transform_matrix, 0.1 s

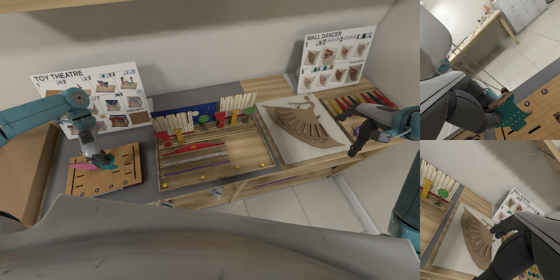R 395 -339 1074, 0 0 -100, 100 0 0, 96, tips 15 -12 123, 21 106 124, 4 106 125. L 301 422 902, -7 -6 -100, 86 50 -9, 0, tips 16 -39 124, 23 -52 126, 5 -53 125. Base. Head 7 60. Camera 100 8 1469, 50 6 -86, 12 -99 0
right matrix: 0.000 1.000 0.000 0.395 1.000 0.000 0.000 -0.339 0.000 0.000 -1.000 1.074; gripper: 0.096; thumb: 0.015 -0.012 0.123; index: 0.021 0.106 0.124; middle: 0.004 0.106 0.125
left matrix: -0.499 0.864 -0.069 0.301 0.866 0.495 -0.063 0.422 -0.020 -0.091 -0.996 0.902; gripper: 0.000; thumb: 0.016 -0.039 0.124; index: 0.023 -0.052 0.126; middle: 0.005 -0.053 0.125
base: 0.000 0.000 0.000
head: 0.121 1.039

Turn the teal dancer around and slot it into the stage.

left matrix: -0.453 0.889 -0.073 0.299 0.891 0.450 -0.050 0.429 -0.012 -0.088 -0.996 0.889; thumb: 0.018 -0.058 0.117; index: 0.020 -0.038 0.120; middle: 0.004 -0.046 0.122
